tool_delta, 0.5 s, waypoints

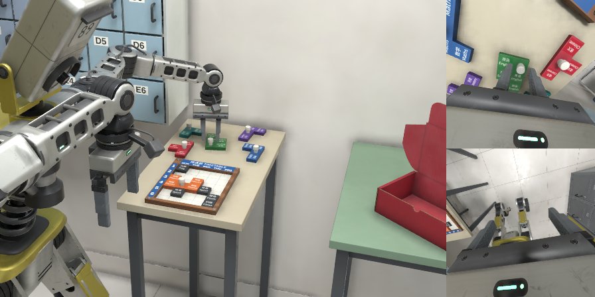R -178 599 952, 0 100 0, -29 0 -96, 110. L -25 867 1787, 0 100 0, -100 0 3, 34. Base. Camera 1709, 1 45 89, 100 -2 0

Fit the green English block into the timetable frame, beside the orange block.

R500500500 L500500516500500500500
